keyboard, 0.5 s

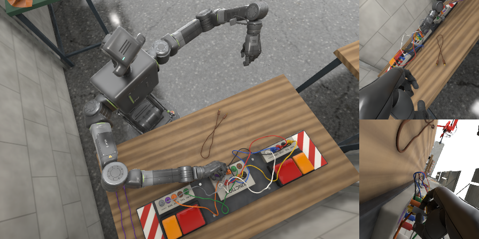R 199 880 -16, 78 36 -51, 54 2 84, 0, tips 18 40 105, 18 61 107, 6 45 63, -10 42 56, -22 42 51. L 310 736 566, 0 100 0, -6 0 100, 15, tips 17 -25 106, 17 -68 108, 6 -43 75, -10 -40 66, -21 -39 60. Base. Camera 1781, -3 95 31, 100 4 0

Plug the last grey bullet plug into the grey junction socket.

R> a1 k1 l1
